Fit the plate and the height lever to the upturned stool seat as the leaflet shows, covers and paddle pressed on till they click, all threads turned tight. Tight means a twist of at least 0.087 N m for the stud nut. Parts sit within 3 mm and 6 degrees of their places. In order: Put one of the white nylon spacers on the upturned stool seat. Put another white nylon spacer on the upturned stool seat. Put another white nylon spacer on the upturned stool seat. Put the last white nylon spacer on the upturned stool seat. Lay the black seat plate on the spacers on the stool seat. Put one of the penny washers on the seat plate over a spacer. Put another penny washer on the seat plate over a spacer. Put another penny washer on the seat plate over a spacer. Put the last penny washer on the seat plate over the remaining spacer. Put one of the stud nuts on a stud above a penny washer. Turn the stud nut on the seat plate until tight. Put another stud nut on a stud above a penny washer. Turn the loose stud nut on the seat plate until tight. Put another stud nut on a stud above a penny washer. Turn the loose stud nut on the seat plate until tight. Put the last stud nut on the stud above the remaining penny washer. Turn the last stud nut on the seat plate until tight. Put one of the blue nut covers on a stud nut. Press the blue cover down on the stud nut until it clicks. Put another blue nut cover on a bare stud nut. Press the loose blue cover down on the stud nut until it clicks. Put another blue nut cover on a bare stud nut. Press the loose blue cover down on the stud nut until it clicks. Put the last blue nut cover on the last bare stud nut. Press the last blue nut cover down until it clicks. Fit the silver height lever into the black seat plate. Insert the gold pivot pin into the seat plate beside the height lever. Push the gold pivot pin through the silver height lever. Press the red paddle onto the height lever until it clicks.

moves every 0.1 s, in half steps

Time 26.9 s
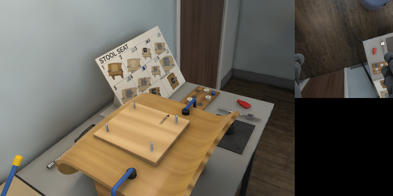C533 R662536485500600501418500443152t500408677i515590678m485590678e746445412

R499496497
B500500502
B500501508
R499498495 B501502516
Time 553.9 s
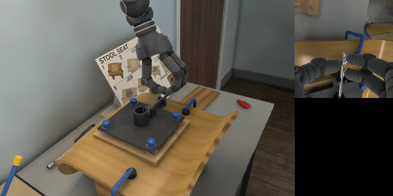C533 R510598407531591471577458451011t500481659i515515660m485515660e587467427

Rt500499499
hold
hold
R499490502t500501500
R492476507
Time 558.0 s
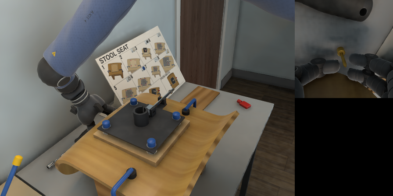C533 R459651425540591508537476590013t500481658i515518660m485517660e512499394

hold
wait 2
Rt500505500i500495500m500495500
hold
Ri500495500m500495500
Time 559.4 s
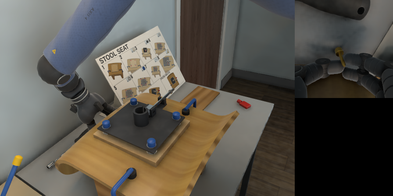C533 R459649426540591508537476590000t500490658i515508660m485508663e513497394

R502466497
R502462497
R502470497i500497499m500495495
R503492499t500501500i500498499m500499499
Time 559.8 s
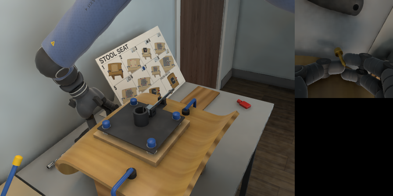C533 R459644425540591508537476590000t500490658i515508660m485506660e514494394

hold
hold
hold
hold
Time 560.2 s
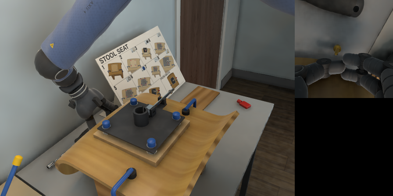C533 R459645425540591508537476590000t500491658i515507659m485506660e514494393

Ri500499500
hold
hold
hold
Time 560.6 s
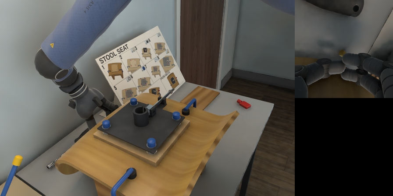C533 R459645425540591508537476590000t500491658i515506659m485506660e514494393

Rt500501500m500499500
hold
Rt500501499m500499499
Rt500501499i500499500m500499499
R503498499500502500500
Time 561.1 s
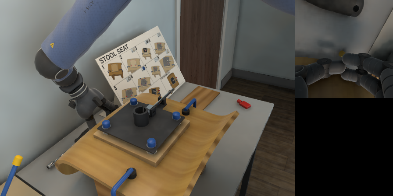C533 R459645425540591508537476590000t500491658i515506659m485505659e514494393

R497504501498508503500t500498500i500503500m500503500
R494510503495512504500t500492501i500509501m500510501
R494510506493516505500t500488501i500513501m500514501
R498510503490518506500t500490501
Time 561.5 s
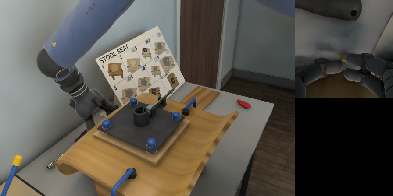C533 R458647426539592503543479588002t500487658i515511660m485511660e515498398

R501510503490520506500
R504512500492520507500i500503500
R505512499493518505500
R507510500493516505500
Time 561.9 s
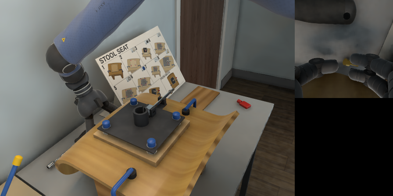C533 R458650426534593490557487581019t500479659i515520660m485520660e520502407

R507510500494512503500
R508508498495510504500
hold
R504498498
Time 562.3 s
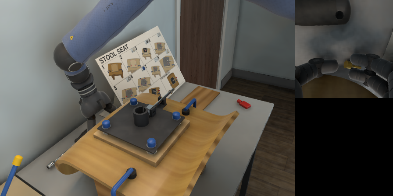C533 R458653426531594485563491577019t500479659i515520660m485520660e525505413

hold
hold
hold
R510500503
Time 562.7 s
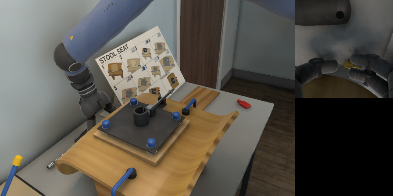C533 R458653426531594485563492577019t500479659i515520660m485520660e525505413

R516504505
R517504503
R514504499
R512504495
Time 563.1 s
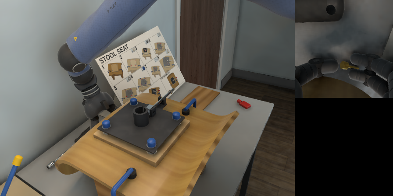C533 R461654427531594485563492577019t500479659i515520660m485520660e526505414

R508502493
R504500493
R503498495
R500496496
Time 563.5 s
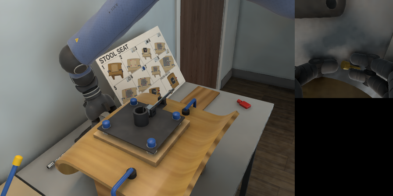C533 R462656426531594485563491577019t500479659i515520660m485520660e527505415

R496496495
R493496496
R493496496
R493496496
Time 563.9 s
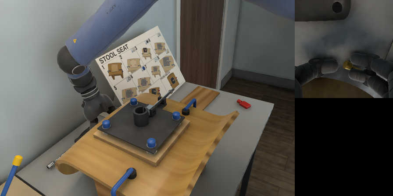C533 R460655425531594485563491577019t500479659i515520660m485520660e525506414

R494496499
R494496499
R494496499
R494496499
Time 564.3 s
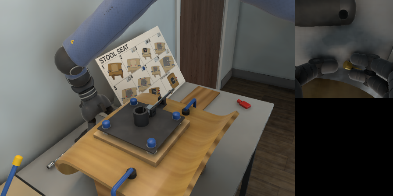C533 R458655425531594485563491577019t500479659i515520660m485520660e524506412

R493496500
R495496501
R496498500
hold
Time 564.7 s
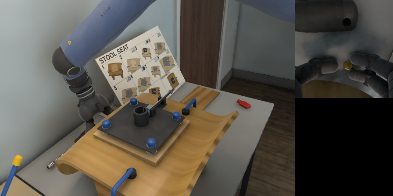C533 R457655425531594485563491577019t500479659i515520660m485520660e522507411

hold
hold
R498496499
R493496500
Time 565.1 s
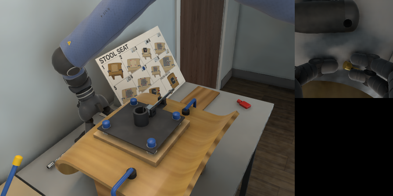C533 R456655425531594485563491577019t500479659i515520660m485520660e522507411

R490496501
R490496501
R487496502
R487496502m500501500e481524489
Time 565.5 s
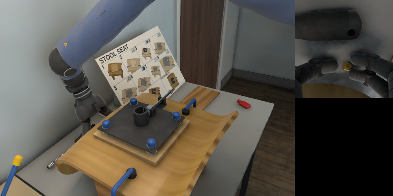C533 R453655426531594485563491577019t500479659i515520660m485520660e519508409

R490496501e482526492
R494498503
R497496501m500499500
Rm500499500
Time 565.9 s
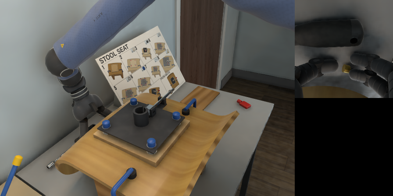C533 R451656427531594485563491577019t500479659i515520660m485521660e518510408

R501496498
hold
hold
hold
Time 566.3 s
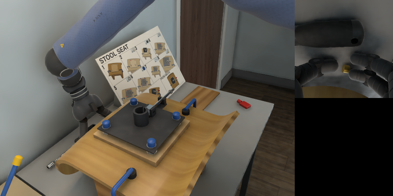C533 R451655427531594485563491577019t500479659i515520660m485520660e518510408

R506494501
R511494502
R513494498
R512494491
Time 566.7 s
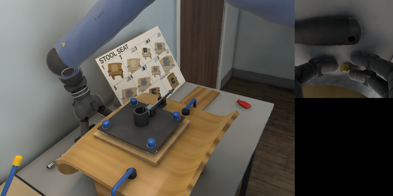C533 R452655427531594485563492577019t500479659i515520660m485520660e519509409

R510496487
R507498488
R505498491
R500498493
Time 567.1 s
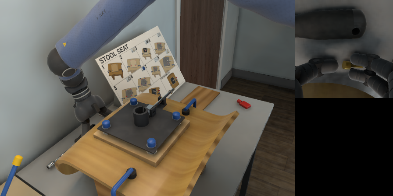C533 R453655425531594485563491577019t500479659i515520660m485520660e520508410

R494496494
R491496495
R489496496
R489496496
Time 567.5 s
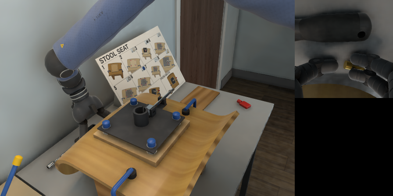C533 R451655424531594485563491577019t500479659i515520660m485520660e518509408

R489496496
R490496497
R495496497
hold
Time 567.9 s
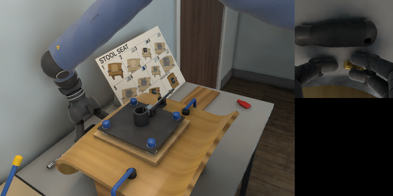C533 R448655424531594485563491577019t500479659i515520660m485520660e516510406

hold
hold
R504496500t500496500i500504500m500504500
R506492501t500492500i500507500m500508500
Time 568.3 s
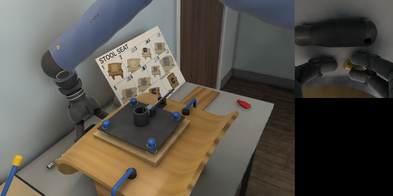C533 R449655424531594485563491577023t500476659i515522660m485522660e516510406

R506488501501496503500t500493500
R505484499500490507500i500504500
R505484499500482512500
R509486501503474515500
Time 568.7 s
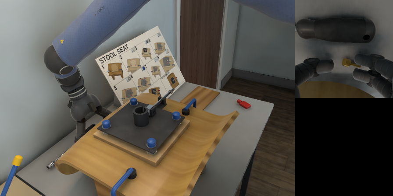C533 R449653424527596488556495583034t500471659i515527660m485528660e520506408

R511490502503470518500
R511492502503470518500
R510496503503472518500
R510498503502470520500e536492530
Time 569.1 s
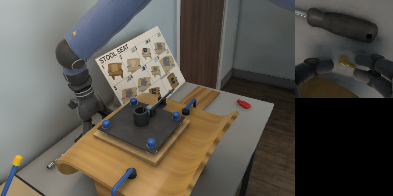C533 R450653425515599495536499593034t500471659i515527660m485528660e528499413

R511498502502470520500e538496534
R511498502503474518500
R504496500503484511500
R503498499
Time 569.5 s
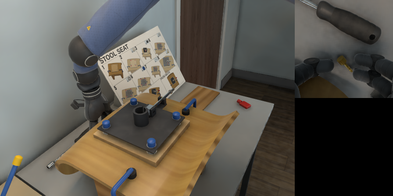C533 R451653425505600499521500598034t500471659i515527660m485528660e536497418

hold
hold
hold
hold
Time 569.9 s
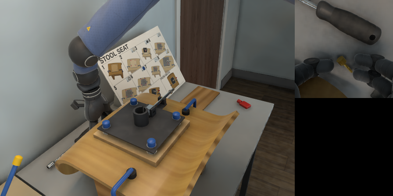C533 R451653426506600499521500598034t500471659i515527660m485528660e536497418

R504502500
R506510501
R506512501
R504508500
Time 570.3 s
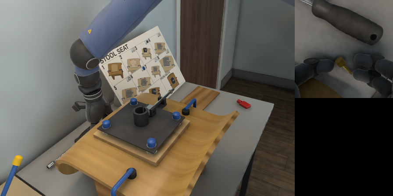C533 R452656426506600499521500598034t500471659i515527660m485528660e535498419

R503502499
R502500497
hold
hold
hold
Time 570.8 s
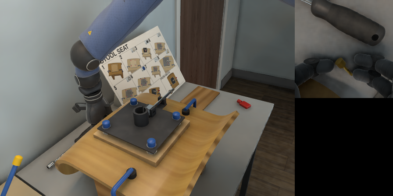C533 R452657426506600499521500598034t500471659i515527660m485528660e535498419

Rt500511500i500492500m500491500
Rt500514500i500488500m500488500
R503496499i500488500m500488500
Rt500499499i500500499m500500499
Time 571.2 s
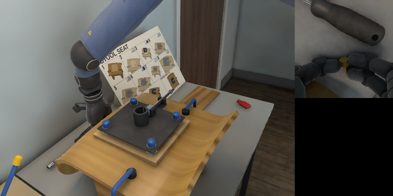C533 R452657426506600499521500598012t500483659i515517660m485517661e535498419

Rt500500498i500500499m500500498
Rt500501498i500499499m500499499
hold
Rt500501501i500498501m500498501
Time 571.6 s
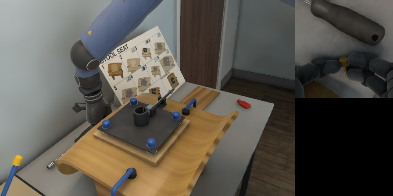C533 R452657426506600499521500598011t500483657i515516659m485517659e535498419

Rt500499501i500500501m500501501
Rt500501500i500499500m500499500
Ri500499499m500499499
Rt500503499i500498499m500498499
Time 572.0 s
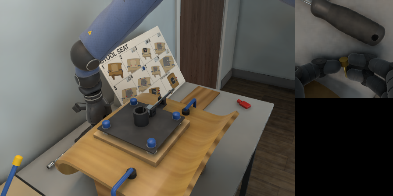C533 R452657426506600499521500598011t500483658i515516660m485516660e535498419

hold
R503496499499506502500
R505496499499518502500
R507496500500528500500i500498499
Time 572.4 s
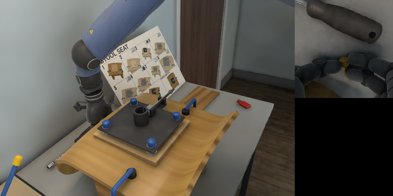C533 R452657426505600498527501596009t500484658i515516660m485516660e537499421

R505496499500530500500
R505496499500530500500
R508496498502530501500m500498499
R506496497502530501500
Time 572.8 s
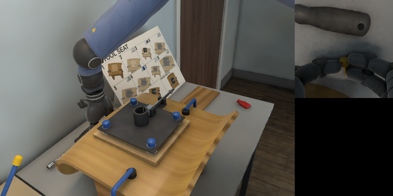C533 R453657426504600497551500586009t500484658i515516660m485516659e540502424

R505496499500530500500
R504496500500524500500
hold
hold
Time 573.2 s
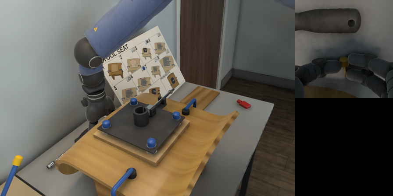C533 R453657426504600496562501579009t500484658i515516660m485515659e542504427

hold
Rt500501500i500499500m500499500
Rt500500499i500499500m500500501
Rt500498500i500502500m500502500
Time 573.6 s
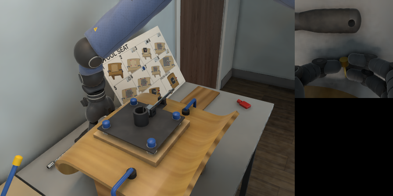C533 R453657426504600496562500579010t500484658i515516660m485516660e542504427

Rt500497500i500503500m500503500
Rt500496500i500504499m500504499
Rt500496500i500503500m500503500
Rm500502500
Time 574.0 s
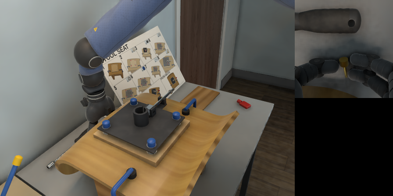C533 R453657426504600496562500579018t500479658i515520660m485519659e542504427

Rt500498501m500502501
R501496498500496500500
R499494502502486501500
R496492502502480504500
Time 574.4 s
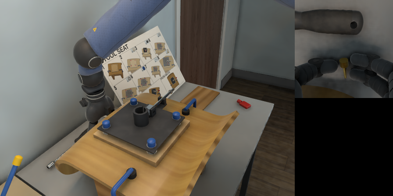C533 R453656426504600497556500583020t500478659i515520660m485521660e541503426

R494492503502478504500
R494492503502478504500
R494492503504478505500
R498494503502482504500
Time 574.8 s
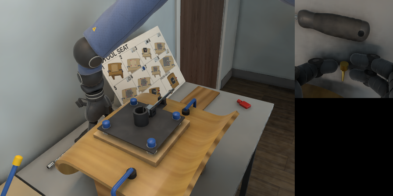C533 R451656427501600500544500590020t500478659i515520660m485521660e540500424

hold
hold
hold
R499496497
R498496496
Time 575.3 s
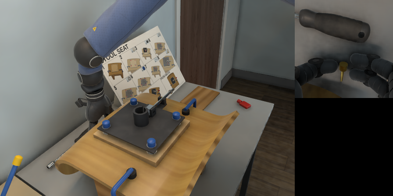C533 R451656427501600500540500591020t500478659i515520660m485521660e540500423

hold
hold
hold
Rt500506500i500495500m500495500
hold
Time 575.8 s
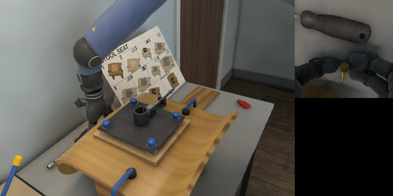C533 R450656427501600500540500591015t500481659i515518660m485519660e539500423

Rm500495500
Rt500503500i500495500m500495500
Rt500503500i500495500m500495500
Rt500503500m500500499
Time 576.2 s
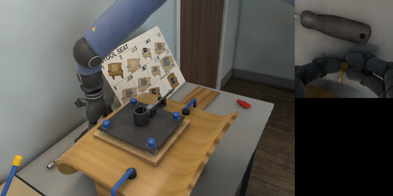C533 R450656427501600500540500591007t500484659i515512660m485514661e539500423

Rt500499499i500495500m500501499
Rt500498499i500495500
Rt500500499i500501500m500499500
Rt500503499i500500499m500498499
Rt500506498i500499498m500496498
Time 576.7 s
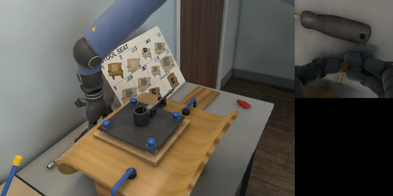C533 R450656427501600500540500591006t500484658i515509660m485515660e539500423

Rt500501500i500500501m500499500
Rt500502499i500499500m500497499
Rt500504498i500497499m500495498
Rt500505497i500496498m500494497
